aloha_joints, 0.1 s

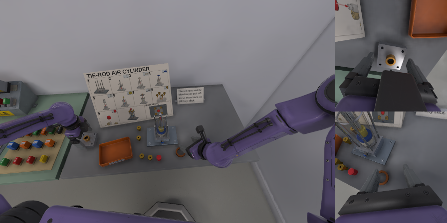R joints 120 15 24 129 -16 43 124, 434 -58 55, 52 45 -73, 66 -76 0, 65. L joints 127 83 28 106 -71 -77 -36, 418 452 44, 0 0 -100, -98 -19 0, 94. Torso joints 821. Base. Head 6 51. Camera 125 8 680, 62 6 -78, 10 -99 0
[2.223, 1.446, 0.489, 1.844, -1.237, -1.341, -0.634, 1.00, 2.092, 0.264, 0.421, 2.247, -0.276, 0.750, 2.165, 0.70, 0.821, 0.000, 0.000, 0.000, 0.102, 0.899]

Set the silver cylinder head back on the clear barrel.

[2.206, 1.432, 0.482, 1.837, -1.246, -1.309, -0.642, 1.00, 2.092, 0.264, 0.421, 2.247, -0.276, 0.750, 2.165, 0.70, 0.821, 0.000, 0.000, 0.000, 0.102, 0.898]
